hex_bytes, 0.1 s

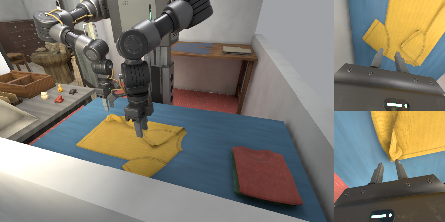R -305 458 757, -2 100 -7, -30 -8 -95, 33. L -94 385 473, 0 100 0, 30 0 95, 32. Base. Camera 527, -1 54 84, 100 1 0

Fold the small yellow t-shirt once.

80A7EA81F7347FF7FFB46800800800800800800B50800800800
